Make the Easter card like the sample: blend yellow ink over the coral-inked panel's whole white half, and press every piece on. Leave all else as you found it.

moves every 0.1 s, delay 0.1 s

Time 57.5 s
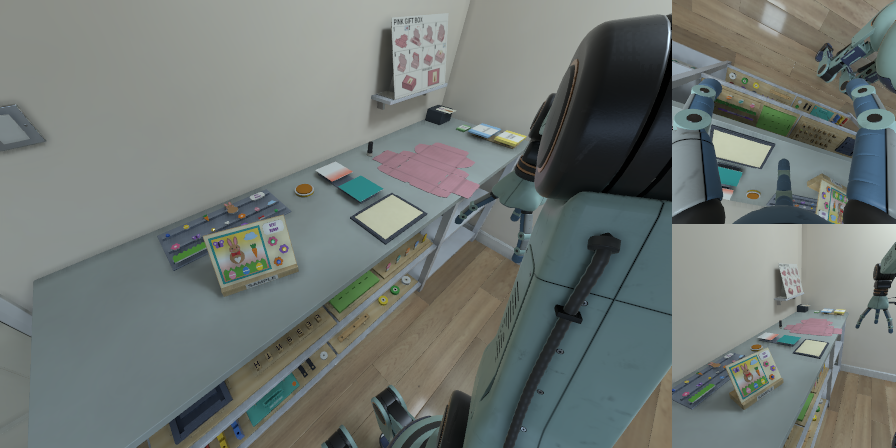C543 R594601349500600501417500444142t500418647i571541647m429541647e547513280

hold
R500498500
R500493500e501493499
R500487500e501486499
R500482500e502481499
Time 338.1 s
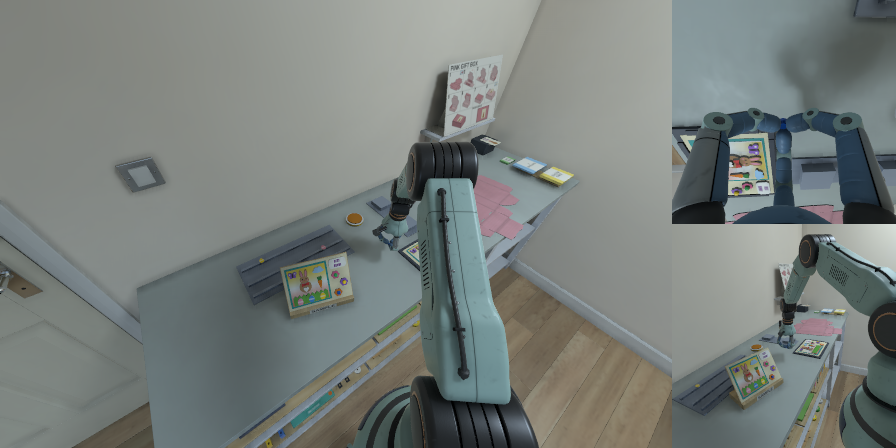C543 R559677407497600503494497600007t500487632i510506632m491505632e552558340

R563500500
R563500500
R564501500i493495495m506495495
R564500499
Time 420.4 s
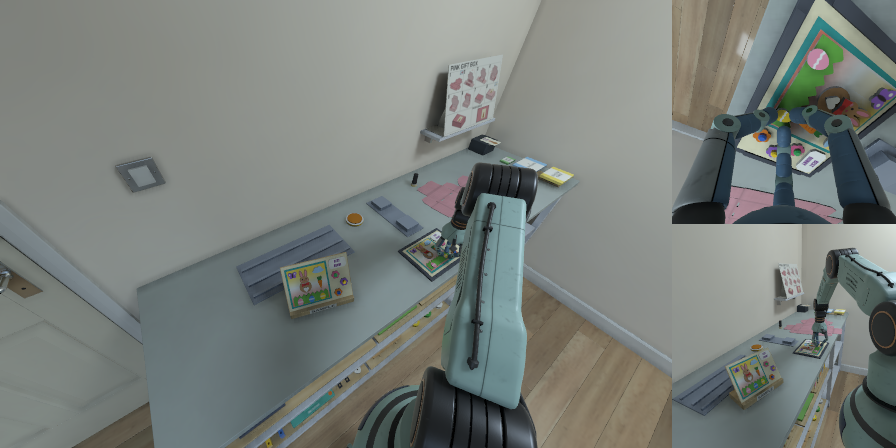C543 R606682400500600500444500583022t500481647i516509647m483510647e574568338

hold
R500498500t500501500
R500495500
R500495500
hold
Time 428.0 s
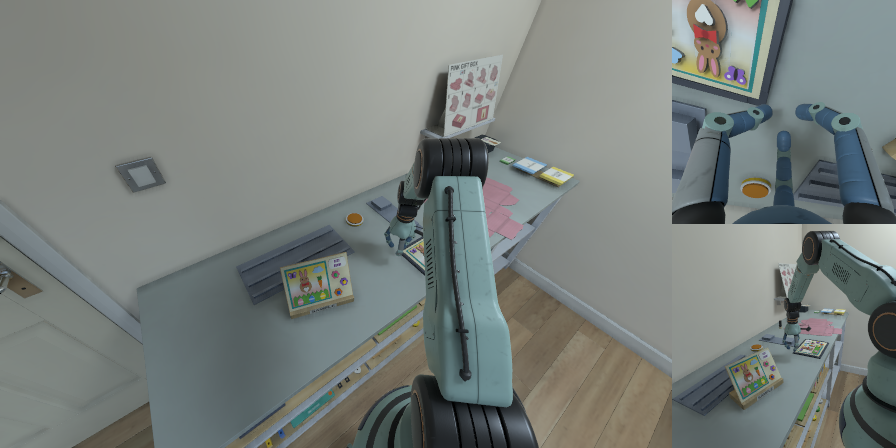C543 R552676404500600500409500459032t500476646i521512647m479512646e543556339

R436501504500486500500
R437500501500486501500
R438500499500486501500
R439500496500486501500
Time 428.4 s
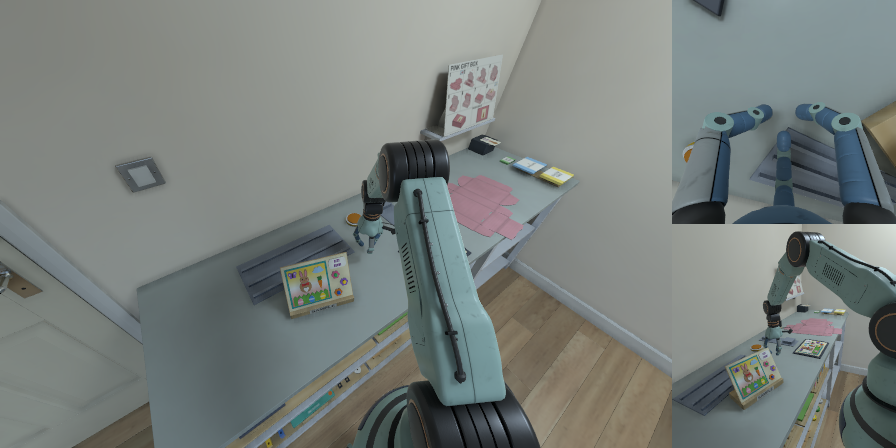C543 R524676405500600500420500440032t500476646i521512647m479512646e528558339

R437500493501486501500
R437500491501486501500
R437500490500487501500
R439500490500487500500
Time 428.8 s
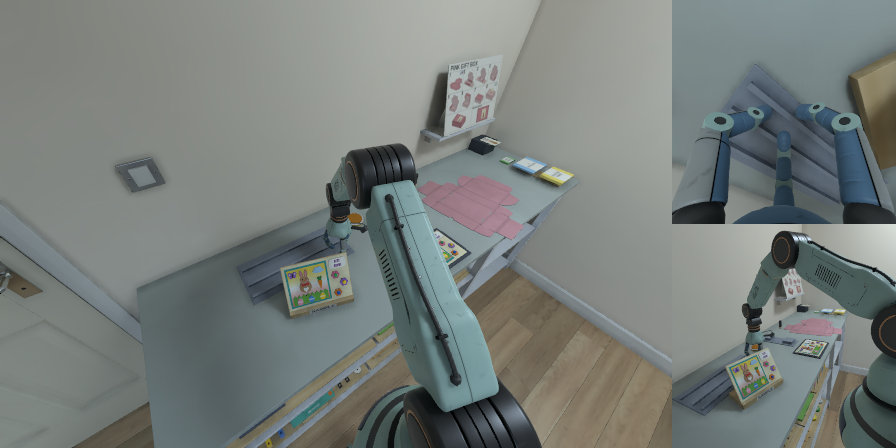C543 R496677402500600501434500425032t500476646i521512647m479512646e514559337

R440500491500487500500
R443500491500487501500
R453500493500489501500
R467500495500493501500
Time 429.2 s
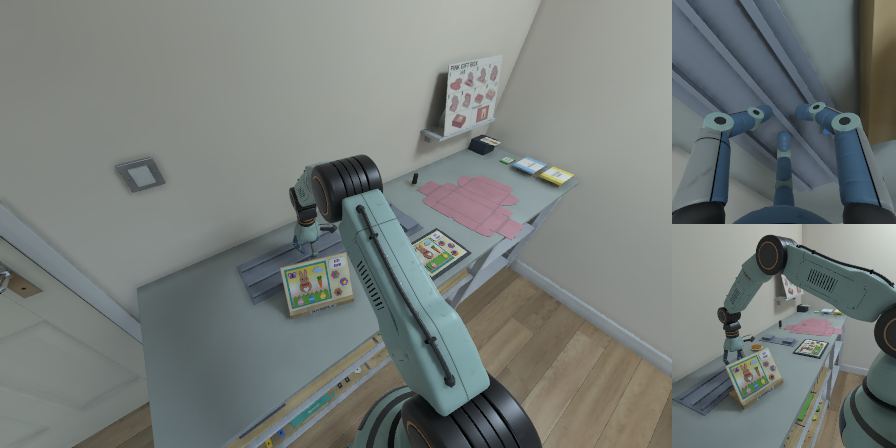C543 R470676398500600501450501413032t500476646i521512647m479512646e501564334

R483500497
R495500499501499500500
hold
hold
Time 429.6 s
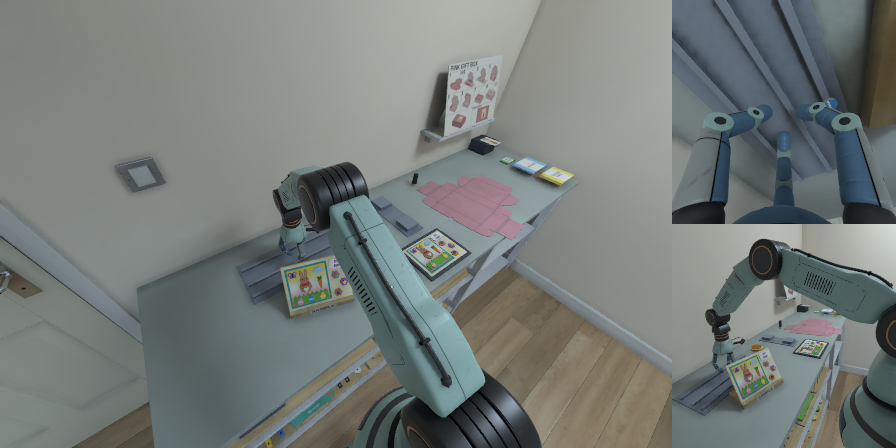C543 R464676397500600501455501411032t500476646i521512647m479512646e499565333

hold
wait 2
R501510501
R501519502499500501500
R501522501
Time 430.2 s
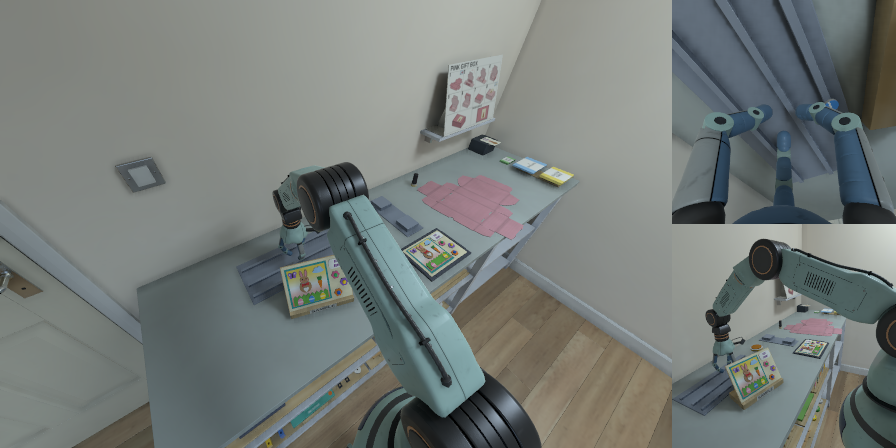C543 R464679397500600501455501411032t500476646i521512647m479512646e499568334

R501517501
R500510500
hold
hold
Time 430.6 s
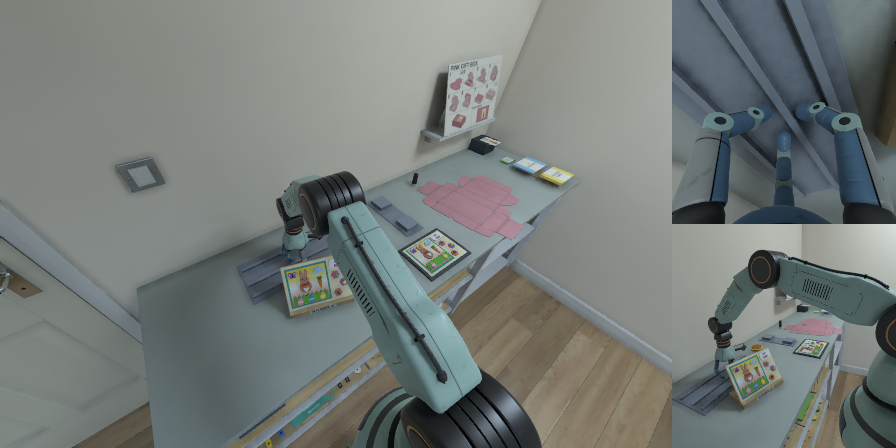C543 R464685397499600501455500411032t500476646i521512647m479512646e498571335

hold
Rt500505500i496498500m504498500
hold
Rt500505500i496498500m504498500
Rt500505500i495498500m504498500
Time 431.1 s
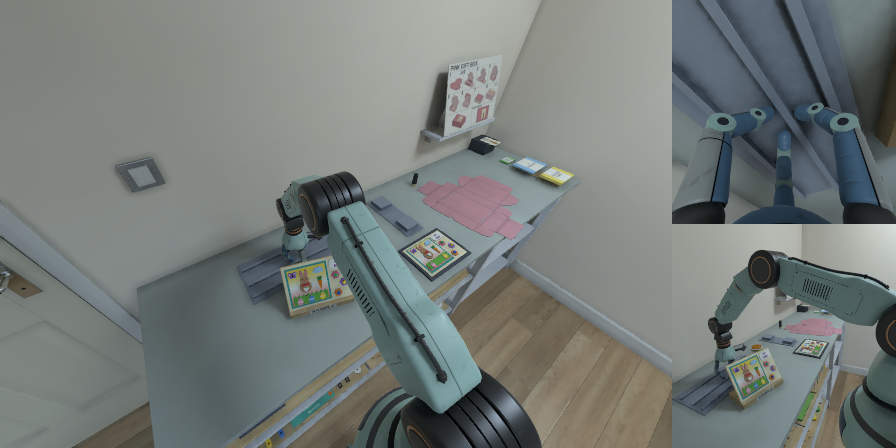C543 R464685397499600501455500411024t500481646i518510647m482510646e498571335

Rt500505500i496498500m504498500
Rt500505500i496497500m504498500
Rt500505500i500499500m504497500
Rt500505500m504497500
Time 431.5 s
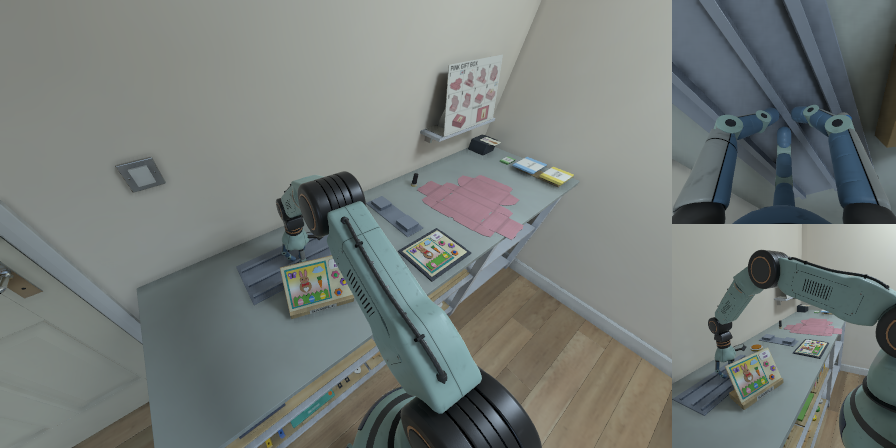C543 R464685397499600501455500411016t500486647i515509647m486508647e498571335

Rt500505500i500500499m504497500
Rt500505500m505498500
Rt500506500m505498500
Rt500506500m505498500
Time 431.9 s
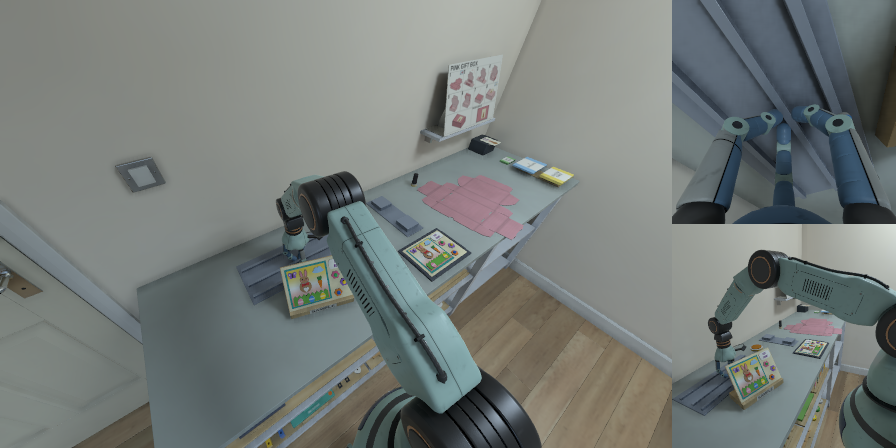C543 R464685397499600501455500411010t500491648i516509647m491505647e498571335

Rt500503498i498499499m502499499
Rt500512493i485491493m513492491
Rt500521486i474485483m524486480
Rt500527480i467481474m530483472
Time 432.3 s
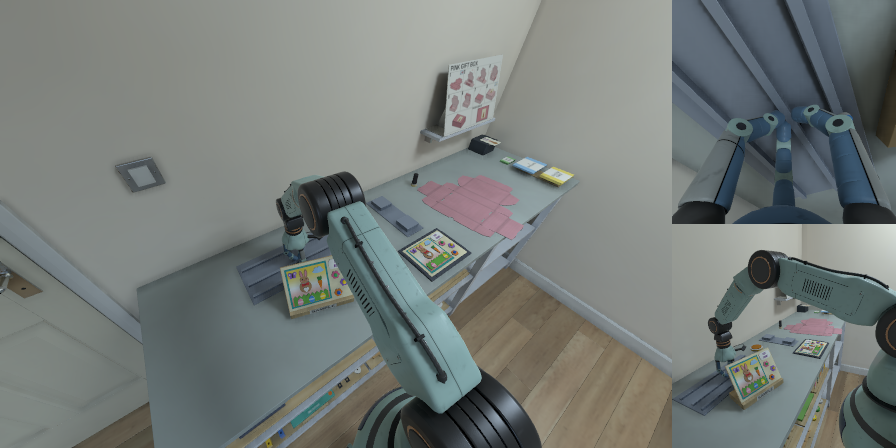C543 R464686397499600501455500411004t500493647i514509646m495502645e498571335

Rt500526481
Rt500526481
R498500503m528484475
R493500509500499500500
R489500516m528484475
